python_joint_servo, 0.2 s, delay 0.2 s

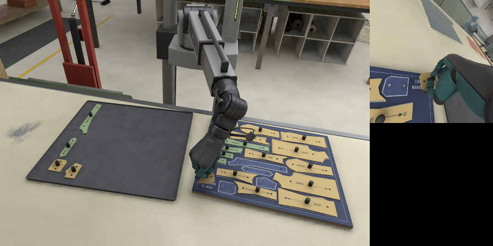R joints -15 86 201 -30 -64 57, 805 120 56, -1 0 -100, 82 -57 -1, 0, tips 18 36 104, 19 59 104, 7 33 73, -8 28 67, -17 30 59. Torso joints 599. Base. Camera 1341 106 685, -78 -8 -62, -14 99 4
arm.servo_j([-0.254, 1.509, 0.201, -0.530, -1.123, 1.000])
arm.gripper.move(0.000)
arm.move_thumb(0.018, 0.036, 0.104)
arm.move_index(0.019, 0.059, 0.104)
arm.move_middle(0.007, 0.033, 0.073)
arm.move_ring(-0.008, 0.028, 0.067)
arm.move_little(-0.017, 0.030, 0.059)
torso.move(0.599)
base.move(0.000, 0.000, 0.000)

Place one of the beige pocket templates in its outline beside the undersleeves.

arm.servo_j([-0.360, 1.501, 0.240, -0.608, -1.302, 1.302])
arm.move_thumb(0.018, 0.037, 0.102)
arm.move_index(0.019, 0.055, 0.102)
arm.move_middle(0.007, 0.033, 0.074)
arm.move_ring(-0.008, 0.028, 0.065)
arm.move_little(-0.016, 0.031, 0.060)
